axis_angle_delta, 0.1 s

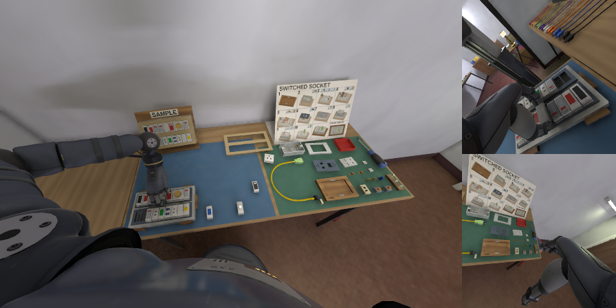R 360 -470 351, 0 0 -100, 97 -25 0, 96, tips 15 -12 123, 21 106 124, 4 106 125, -13 107 122, -28 104 102. L 297 344 61, -1 -3 -100, 93 36 -2, 41, tips 14 -19 124, 24 -74 125, 7 -75 125, -10 -42 57, -22 -41 52. Base. Camera 122 17 656, 59 14 -80, 23 -97 0

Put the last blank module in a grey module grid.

right position: 0.0 0.0 0.0
left position: 0.0 0.0 -1.0; rotation: 0.23 -0.90 -0.36 0.1; gripper: 2.6; thumb: 0.0 -0.7 -0.1; index: 0.0 0.3 -0.1; middle: 0.0 0.3 -0.1; ring: 0.0 0.0 0.0; little: 0.1 0.0 0.1
base: 0.0 0.0 0.0
